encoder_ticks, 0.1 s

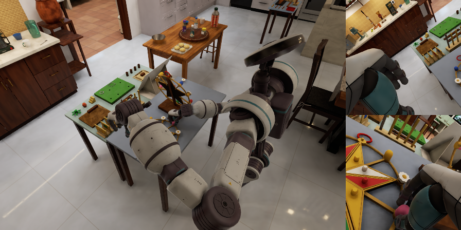R joints 37 17 -55 109 -6 -93 66, 586 44 837, 4 -1 -100, 98 -20 4, 20, tips 22 36 153, 33 75 155, 8 77 154. L joints 77 108 -47 118 96 -66 15, 464 582 1332, 4 0 -100, -100 0 -4, 50, tips 21 -23 153, 34 -93 155, 9 -93 155. Torso joints 549. Base. Camera -133 927 2085, 44 -54 -71, -78 -62 -2
2463,2239,1421,3284,1982,988,2796,20,22,36,153,33,75,155,8,77,154,2921,3279,1515,3386,3142,1300,2221,50,21,-23,153,34,-93,155,9,-93,155,549,0,0,2048

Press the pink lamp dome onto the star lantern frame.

2463,2239,1421,3284,1982,990,2796,22,22,35,152,34,77,155,8,80,154,2921,3278,1515,3386,3141,1300,2221,51,21,-22,153,34,-93,155,9,-93,155,549,0,0,2048
